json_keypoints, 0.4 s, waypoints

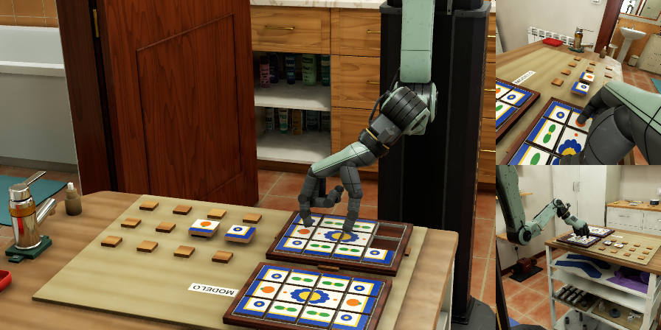R 574 -65 55, 40 1 -91, 3 -100 0, 39, tips 20 15 149, 19 95 150, 8 53 88, -14 48 79. Camera 1950 375 790, -84 -37 -39, -38 92 -5
{"arm": {"points": [525.3, -66.3, 165.2, 572.8, -35.2, 55.4, 574.8, -94.2, 55.4], "thumb": [19.5, 15.4, 148.8], "index": [19.2, 94.5, 150.0], "middle": [7.9, 52.6, 88.4], "ring": [-13.5, 48.3, 78.8]}}

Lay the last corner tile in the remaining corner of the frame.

{"arm": {"points": [539.1, -125.6, 185.2, 586.6, -95.6, 75.4, 588.5, -152.4, 75.4], "thumb": [19.5, 17.8, 148.8], "index": [19.3, 94.1, 150.0], "middle": [7.9, 52.7, 88.8], "ring": [-13.5, 48.5, 78.4]}}
